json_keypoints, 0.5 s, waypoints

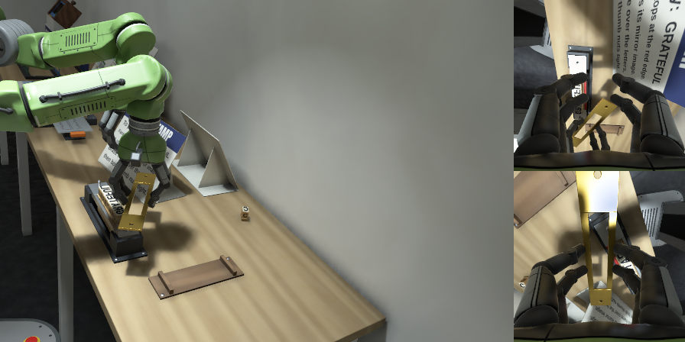R 432 -88 117, 1 0 -100, -100 10 -1, 38, tips 18 -27 146, 18 28 146, -18 27 146, -18 -27 146. L 392 73 163, -1 -1 -100, 90 43 -1, 35, tips 18 26 147, 18 -26 147, -18 -26 147, -18 26 147. Base. Camera 442 -907 600, 25 87 -43, 97 -19 18
{"right": {"points": [431.7, -87.7, 236.7, 461.3, -90.6, 116.9, 403.5, -84.9, 116.5], "thumb": [18.4, -26.6, 146.2], "index": [18.4, 27.5, 146.2], "middle": [-18.4, 27.4, 145.9], "ring": [-18.4, -26.7, 146.1]}, "left": {"points": [392.2, 74.0, 283.0, 416.5, 85.2, 162.9, 366.7, 61.3, 163.3], "thumb": [18.4, 25.7, 146.7], "index": [18.4, -25.6, 146.8], "middle": [-18.4, -25.6, 146.6], "ring": [-18.4, 25.9, 146.6]}, "base": [0.0, 0.0, 0.000]}

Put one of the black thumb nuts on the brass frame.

{"right": {"points": [373.4, -32.6, 221.7, 393.5, -24.4, 101.7, 353.6, -41.0, 101.7], "thumb": [18.4, -9.9, 140.7], "index": [18.4, 2.2, 137.5], "middle": [-18.4, 3.2, 137.3], "ring": [-18.4, -2.8, 137.6]}, "left": {"points": [465.9, 154.2, 347.3, 485.6, 173.3, 227.3, 446.0, 135.1, 227.3], "thumb": [18.4, 25.5, 146.7], "index": [18.4, -25.2, 146.8], "middle": [-18.4, -25.2, 146.5], "ring": [-18.4, 25.5, 146.5]}, "base": [0.0, -0.2, 0.000]}
